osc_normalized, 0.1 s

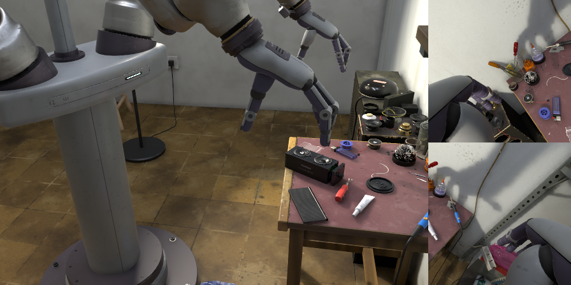R 641 0 298, 0 0 -100, 88 47 0, 106, tips 16 -12 136, 28 115 137, 5 116 138, -18 116 134. L 416 515 219, 0 0 -100, -88 -47 0, 106, tips 17 12 136, 28 -115 137, 6 -116 138, -18 -116 134. Camera 974 -517 606, -61 63 -48, 74 67 -4

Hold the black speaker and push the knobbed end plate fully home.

[0.000, 0.000, 0.000, 0.000, 0.000, 0.000, -1.00, 0.000, 0.000, 0.000, 0.000, 0.000, 0.000, 0.000, 0.000, 0.000, 0.000, 0.000, 0.000, 0.000, 0.000, 0.000, 0.000, 0.000, 0.000, -1.00, 0.025, -0.012, 0.003, 0.000, -0.012, -0.003, 0.000, 0.000, 0.000, 0.000, 0.000, 0.000]
